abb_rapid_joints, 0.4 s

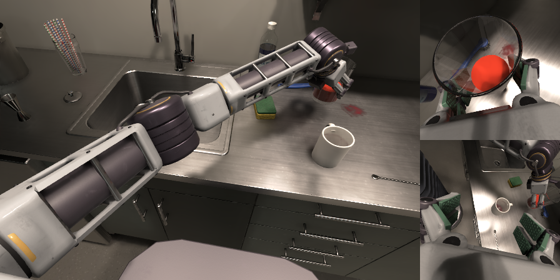R joints 13 61 26 128 -75 99 -23, 426 -317 449, 33 57 -75, 90 -43 6, 112. L joints 75 -14 -63 44 -135 56 17, 767 -253 289, 56 -43 -71, -61 -79 0, 83. Torso joints 346. Camera 105 10 690, 67 12 -74, 17 -98 0
T_ROB_R: MoveAbsJ [12.8,60.7,25.6,128.5,-74.9,99.0,-22.9], vmax, fine, tool0;
T_ROB_R: g_MoveTo 111.9;
T_ROB_L: MoveAbsJ [75.1,-13.8,-63.2,44.4,-134.7,56.0,17.4], vmax, fine, tool0;
T_ROB_L: g_MoveTo 82.5;
Set_torso [346.1];

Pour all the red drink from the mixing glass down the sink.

T_ROB_R: g_MoveTo 112.0;
T_ROB_L: MoveAbsJ [75.3,-13.6,-63.2,45.1,-134.7,56.3,17.7], vmax, fine, tool0;
T_ROB_L: g_MoveTo 70.2;
